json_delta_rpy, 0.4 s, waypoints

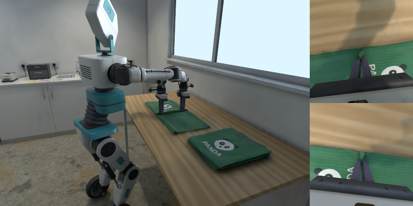R 601 -197 797, 1 0 -100, -35 -94 0, 9. L 424 -134 797, 0 0 -100, 35 94 0, 8. Base. Camera -437 -1062 1338, 61 71 -34, 76 -65 0

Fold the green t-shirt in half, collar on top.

{"right": {"position": {"x": 0.0, "y": 0.0, "z": 11.0}, "rotation": {"roll": 0.2, "pitch": 0.3, "yaw": 0.2}, "grip": 0.06}, "left": {"position": {"x": -0.5, "y": 1.4, "z": 10.5}, "rotation": {"roll": 0.4, "pitch": -0.2, "yaw": -0.5}, "grip": 0.03}}
